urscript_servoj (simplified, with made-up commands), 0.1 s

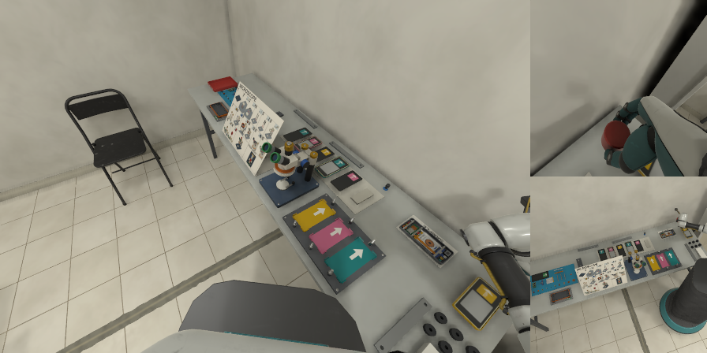R joints -1 53 79 11 -82 125, 345 -698 116, 30 -18 -94, -51 -86 0, 40, tips 15 18 124, 23 73 125, 7 74 125, -10 42 56, -22 42 51. Torso joints 385. Base. Camera 75 2 723, 64 7 -77, 10 -99 -1
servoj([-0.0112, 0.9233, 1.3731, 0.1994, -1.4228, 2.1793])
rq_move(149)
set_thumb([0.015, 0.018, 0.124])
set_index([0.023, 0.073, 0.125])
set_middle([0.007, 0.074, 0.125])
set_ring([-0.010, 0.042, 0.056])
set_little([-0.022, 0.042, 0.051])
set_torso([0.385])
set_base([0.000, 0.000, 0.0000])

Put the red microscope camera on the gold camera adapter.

servoj([0.0828, 0.8584, 1.4507, 0.1267, -1.5014, 2.0542])
rq_move(187)
set_thumb([0.016, 0.028, 0.123])
set_index([0.023, 0.068, 0.124])
set_middle([0.007, 0.069, 0.124])
set_little([-0.021, 0.042, 0.051])
set_base([0.000, 0.000, -0.0002])
